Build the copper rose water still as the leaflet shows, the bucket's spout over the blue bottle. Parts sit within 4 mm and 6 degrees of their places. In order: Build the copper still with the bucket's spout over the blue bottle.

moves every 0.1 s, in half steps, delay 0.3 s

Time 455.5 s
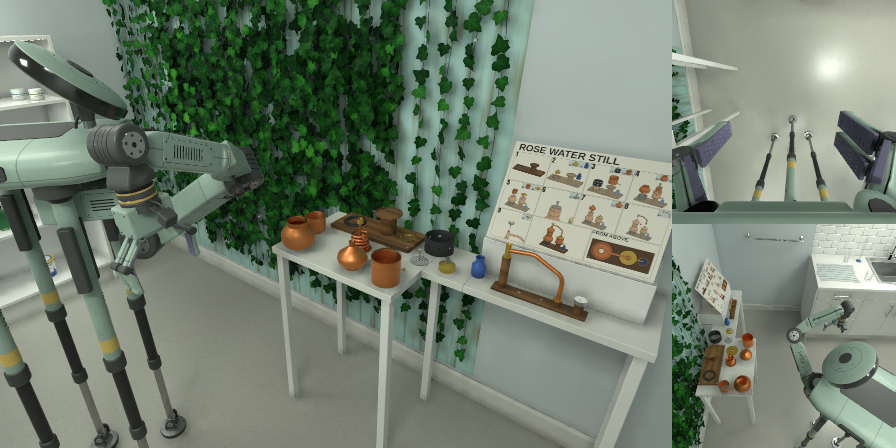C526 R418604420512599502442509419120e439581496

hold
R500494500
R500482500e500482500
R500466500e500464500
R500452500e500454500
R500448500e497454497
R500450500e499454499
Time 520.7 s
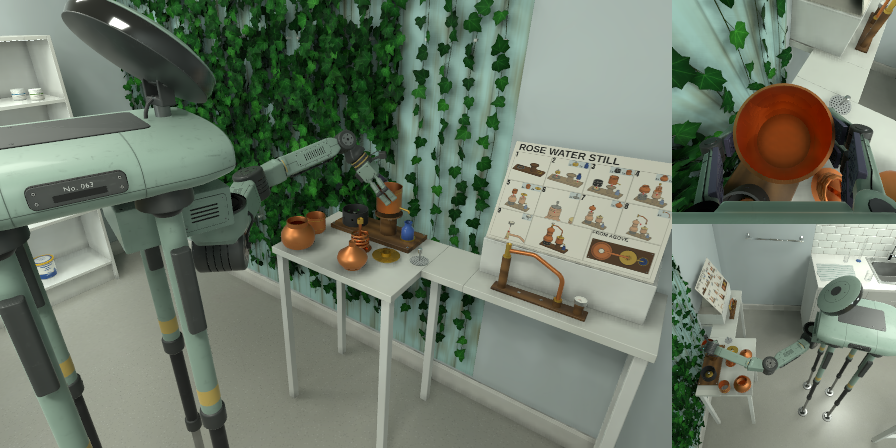C526 R544638597566574489483500401089e433609549

R500508500
R501518499500502500500
R501524499
R500520500
hold
R500502500
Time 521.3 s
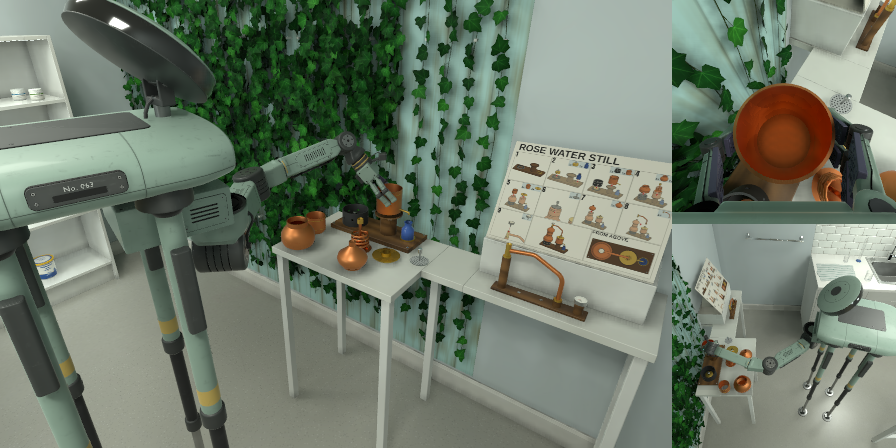C526 R544640597566574488483500401089e434610549

hold
hold
R500500500500500500511
hold
hold
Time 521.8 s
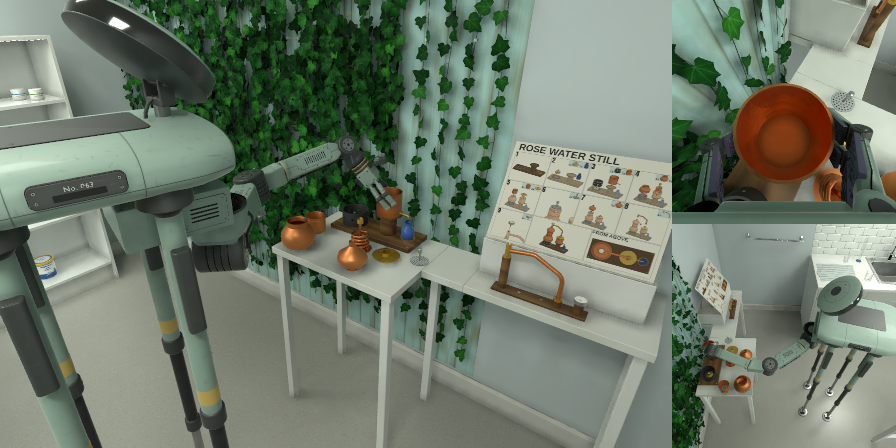C526 R544643597566574488483500402089e433612549

hold
R496494501
R490480502
R483466503
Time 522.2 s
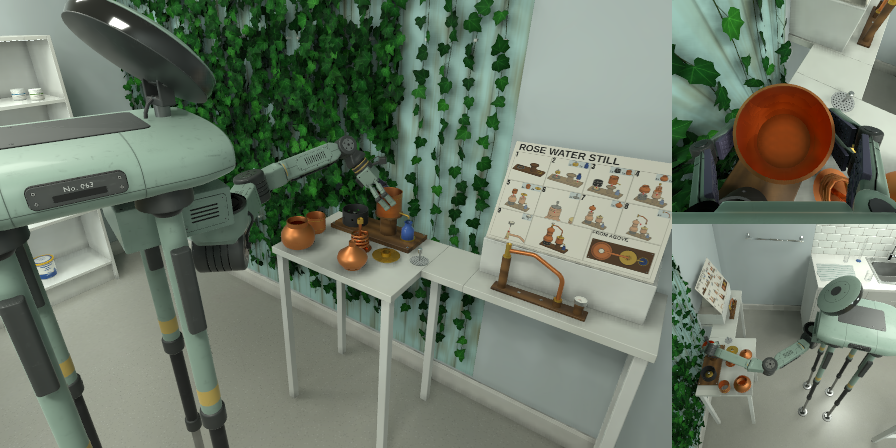C526 R544643597566574488482500402100e434612549

R476456504
R472452503499498501500
R467450502500494500500
R453460496500486500500
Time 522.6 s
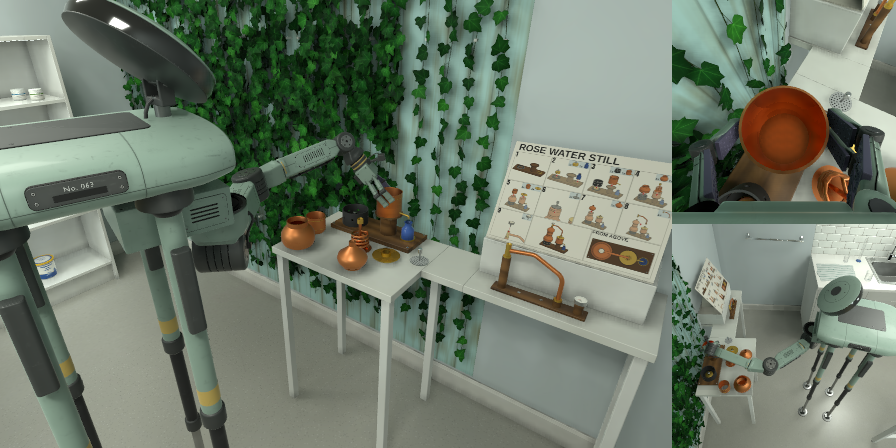C526 R542639597566574488483500402100e432610549

R436474491500476500500
R426484484501468499484
R425492479500464497500
R431496479500464497500
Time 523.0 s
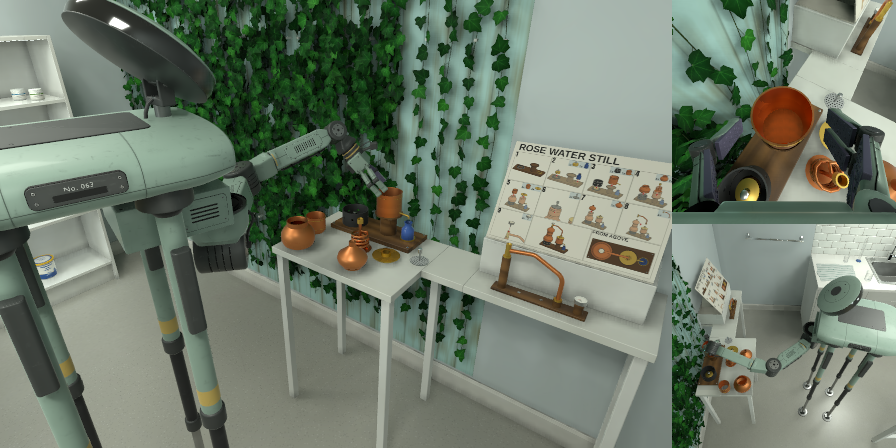C526 R535629597566574492488500401100e424605549

R432500481499464499500
R436504482500464500500
R440504484500464500500
R440506484501464499500
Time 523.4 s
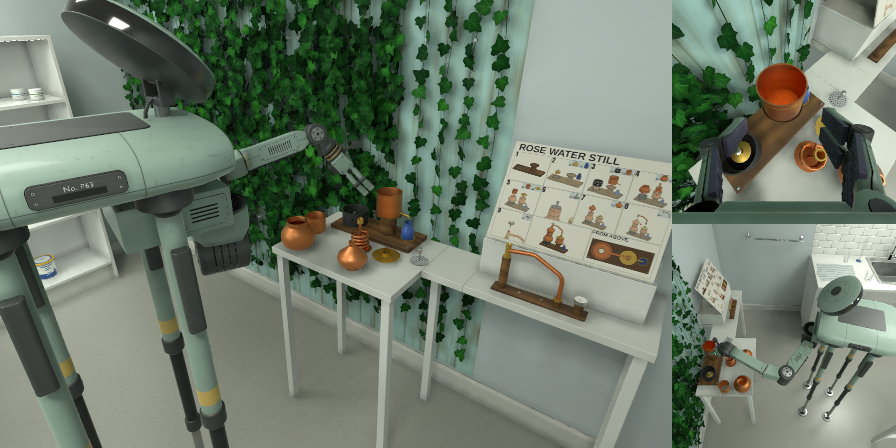C526 R519627593567573510514501401086e401601543

R440506484500464497500
R443506484499464499500
R442508485500462500500
R442510485500462500500
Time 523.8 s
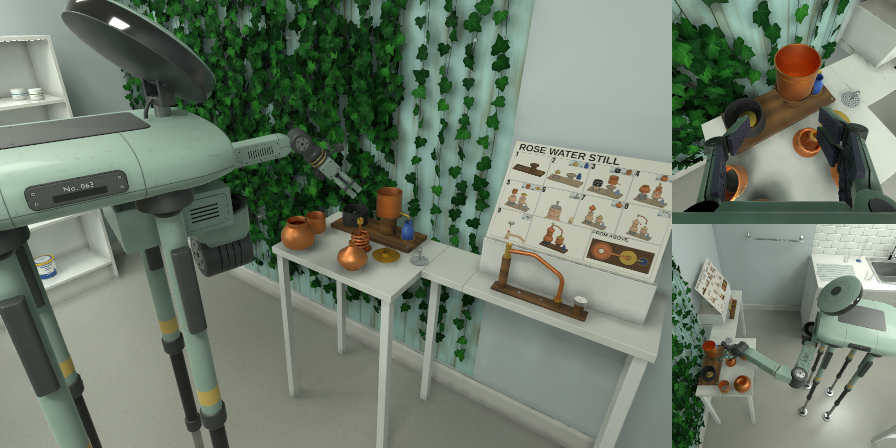C526 R506628589563572529541501409084e386594534

R443510484501464499500
R440512484501464499500
R440512484500462500500e471488469
R439514485499462499500e472518480
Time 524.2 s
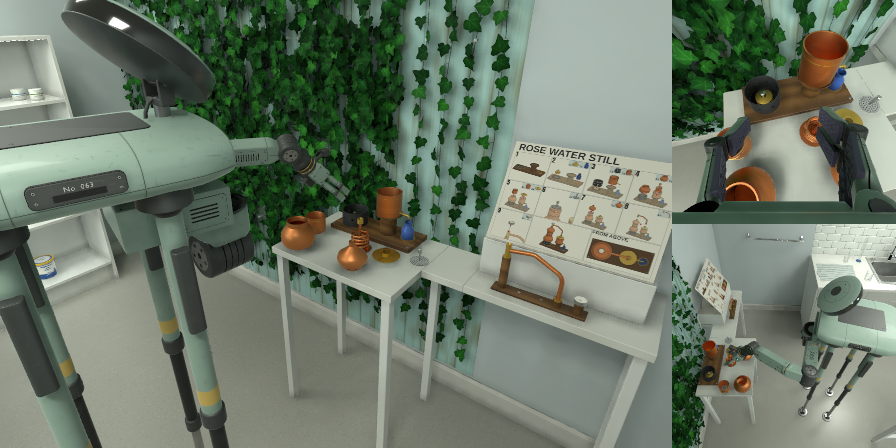C526 R494629585553571545564501423084e377586525

R436516485501462499500e472524483
R432520484501462499500
R428524482500462500500
R431532488500466500500
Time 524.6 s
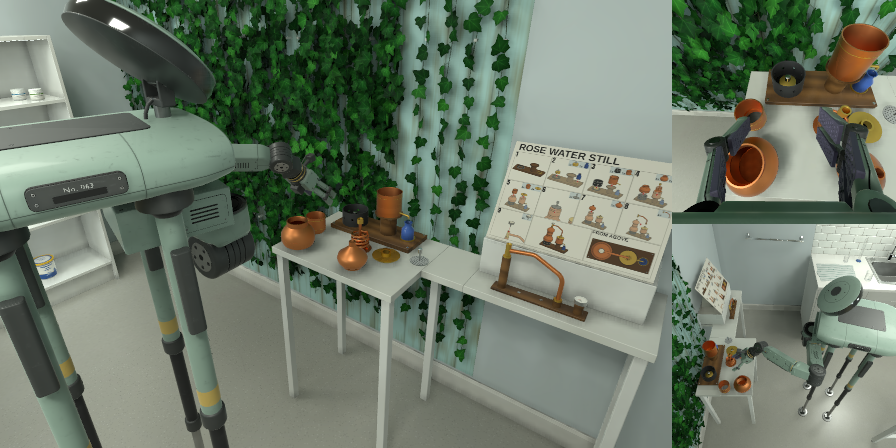C526 R481632582540571559583501444084e370584518

R438540495500472500500
R459540502500480500500
R482536510499488501500
R497526511
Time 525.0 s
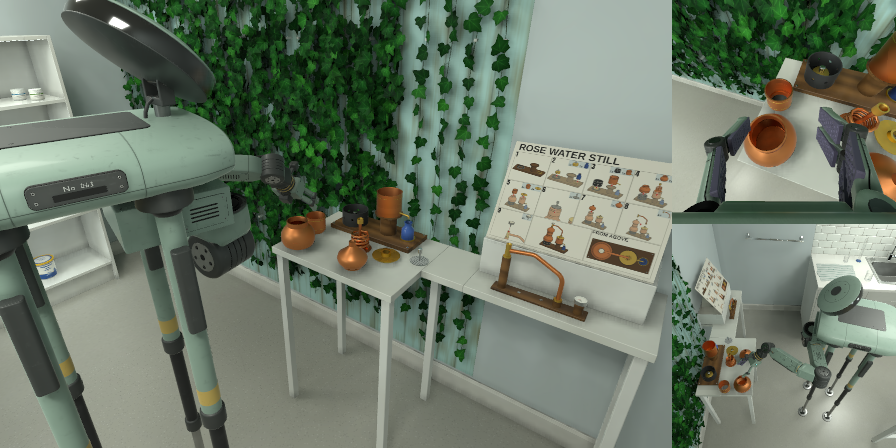C526 R466637578523569568595500468084e365587512

R500512506
hold
hold
hold
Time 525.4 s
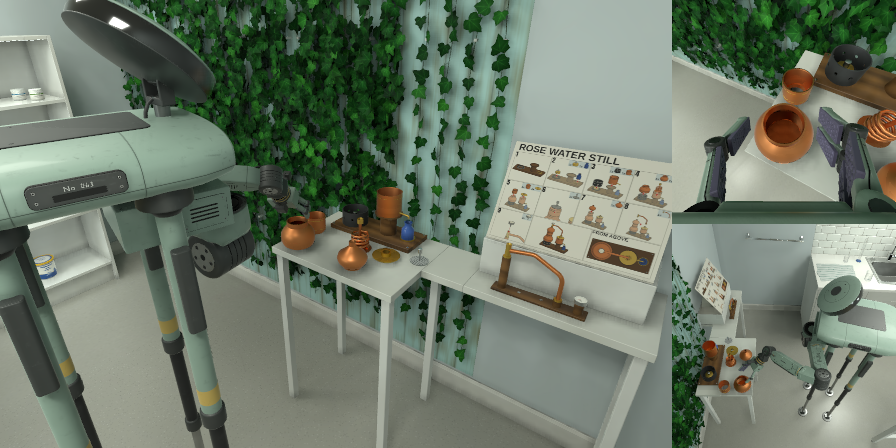C526 R460644579517570570597500477084e364590513

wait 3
R501512507501498499500
R504526513
R506536517e510516515
R504536518
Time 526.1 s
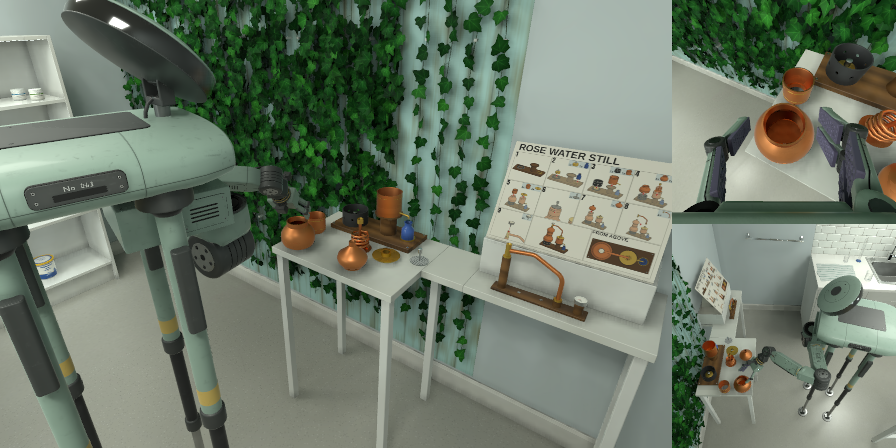C526 R460645579516570570597500477084e364591513

R504530516
R504522513
R501512507
R500504503
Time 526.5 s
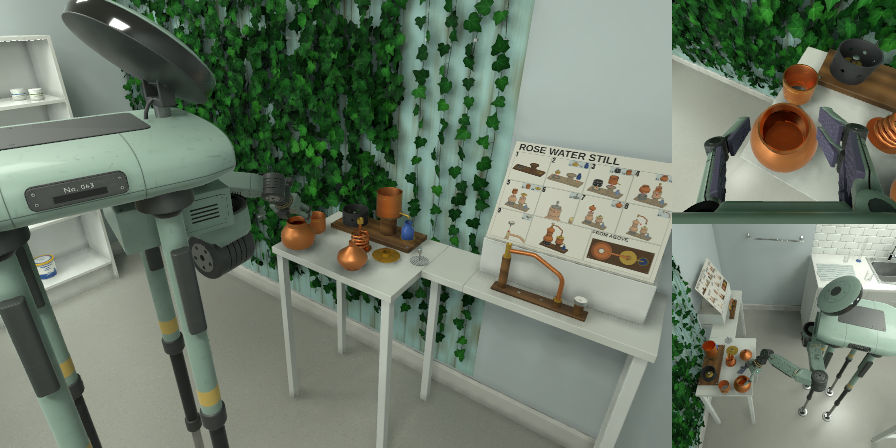C526 R461651583516569570598500478084e365594516

hold
R500500500500500500481
hold
hold
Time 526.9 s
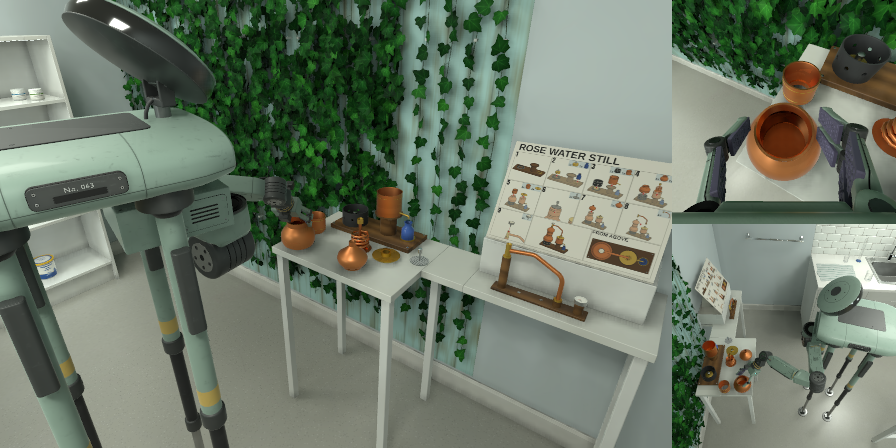C526 R461654585516569570598500478084e366596517

hold
hold
hold
hold
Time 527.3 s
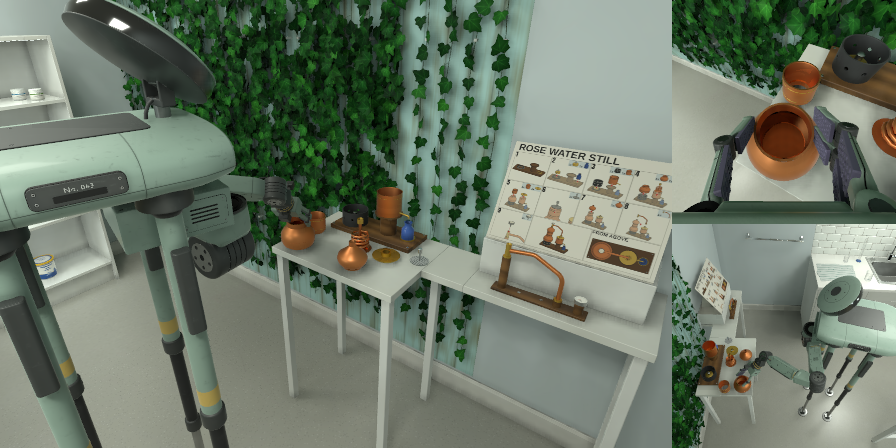C526 R462654585516569570598500478073e366597517

R500494500
R500486500
R500478500
R500480500
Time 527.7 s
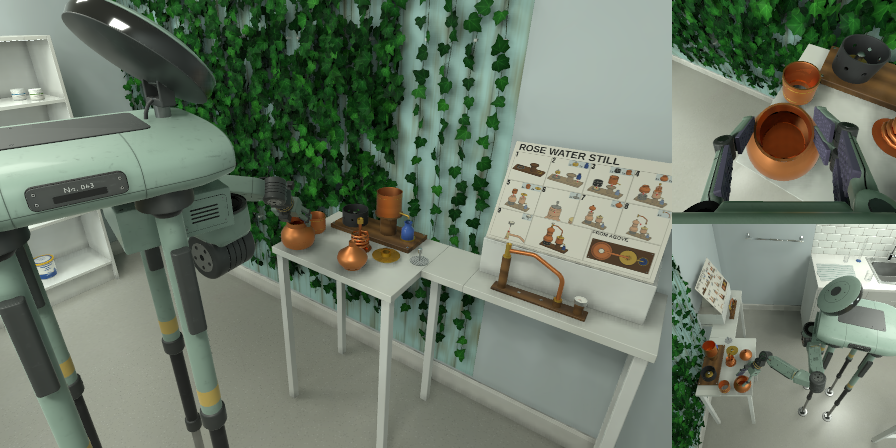C526 R462654585516569570598499478073e366597517

R500486500
hold
hold
hold
